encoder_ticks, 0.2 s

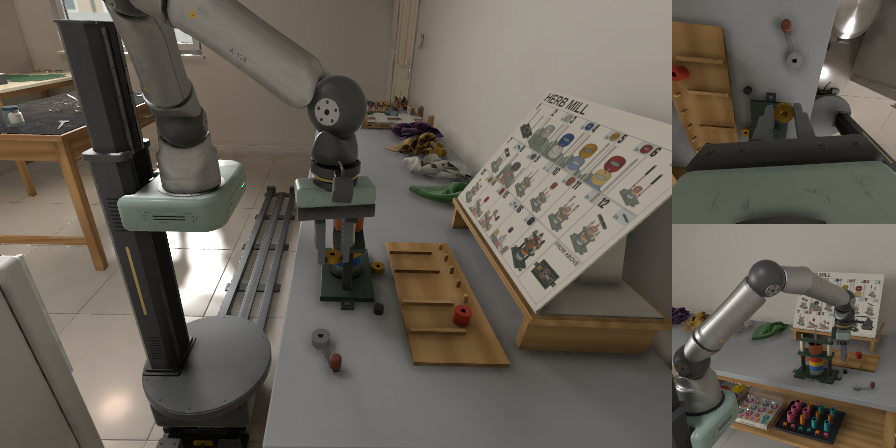R joints 82 42 51 94 -37 61 -121, 406 -407 929, 0 0 -100, -98 -18 0, 27. Torso joints 484. Base. Camera 398 -891 1240, 2 88 -47, 100 -1 3
2986,2529,2623,3122,1632,2742,669,27,484,0,0,2048

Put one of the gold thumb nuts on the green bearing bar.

3002,2500,2673,3096,1653,2810,582,19,484,0,0,2048
